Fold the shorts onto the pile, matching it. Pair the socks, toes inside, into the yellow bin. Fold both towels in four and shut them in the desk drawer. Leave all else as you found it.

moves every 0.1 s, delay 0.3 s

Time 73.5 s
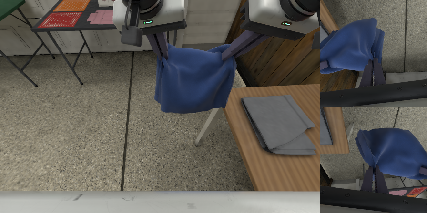C555 R553563337482588544402481498006e624537275 L507564338520588543402519507004e420510294 E500555

B570500500
B570500499
B569500499
B567500500
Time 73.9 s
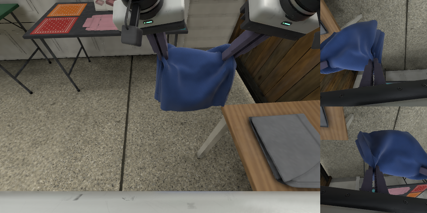C555 R553563337482588543402481498006e624537275 L507564338520588543402519507004e420510294 E500555

B565500500
B562500500
B559500500
B554500500
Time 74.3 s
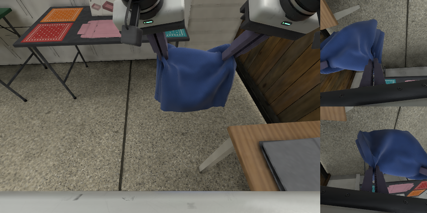C555 R553564337482588543402481498006e624537278 L507564338520588542402519507004e420510297 E500555

B549500499
B544500499
B538500500
B532500500
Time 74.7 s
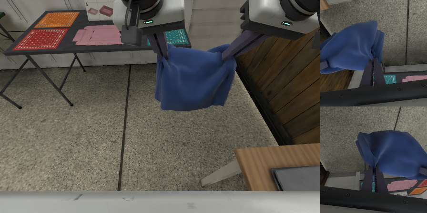C555 R553564337482588543402481498006e624537274 L507564338520588542402519507004e420510293 E500555

B525500500
B518500500
B511500500
hold
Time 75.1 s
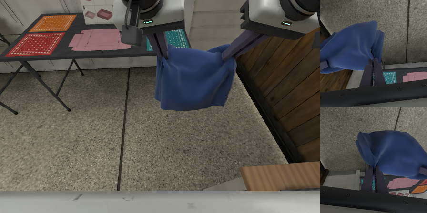C555 R553564337482588543402481498006e624537274 L507564338520588542402519507004e420510293 E500555

B501500496
B500500490
R500500500 L500499500 B500500483
B500500476
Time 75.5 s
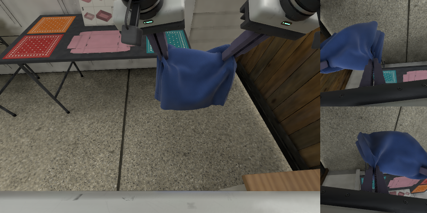C555 R553564337482588543402481498006e624537274 L507564338520588542402519507004e420510293 E500555

B500500470
R501499499 B500500463
L501500500 B500500457
B501500451
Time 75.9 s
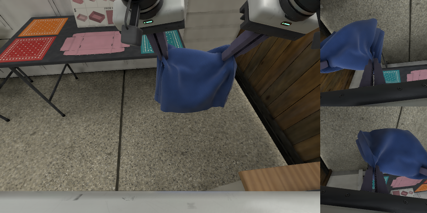C555 R553564337482588543402481498006e624537275 L507564338520588542402519507004e420510293 E500555

R501500500 B501500446
R501500500 B500500441
L500499499 B499500436
B500500432
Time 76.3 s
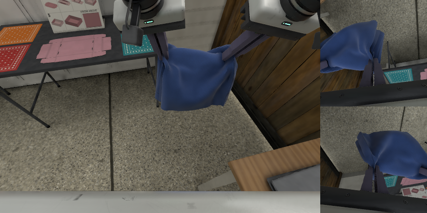C555 R553563337482588543402481498006e626537272 L507564338520588543402519507004e422510295 E500555

L501499499 B500500428
L500500500500501500500 B500500425
R501500499500501500500 B500500422
R501499499 L500499500 B500500421
